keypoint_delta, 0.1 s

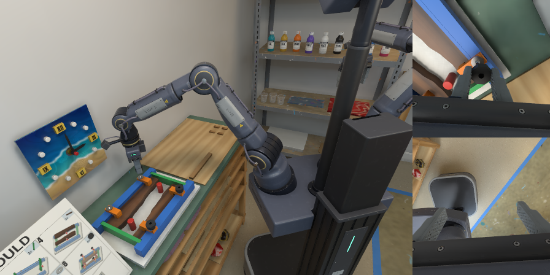R 628 455 1048, 0 100 0, 98 0 20, 110. L -315 615 725, 0 100 0, -33 0 94, 29. Base. Camera 1591, -4 56 83, 100 7 0

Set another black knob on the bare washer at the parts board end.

R500500500 L498507493510499473492499528 B500500500
